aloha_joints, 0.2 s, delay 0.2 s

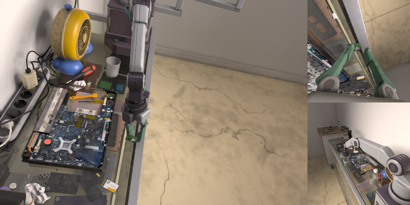R joints -7 84 38 10 51 -144, 586 106 34, 11 15 -98, 56 81 18, 26. Camera 1096 66 708, -70 10 -70, -6 98 20
[-0.130, 1.472, 0.662, 0.173, 0.886, -2.510, 0.26]

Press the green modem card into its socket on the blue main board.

[-0.118, 1.476, 0.672, 0.206, 0.840, -2.477, 0.26]
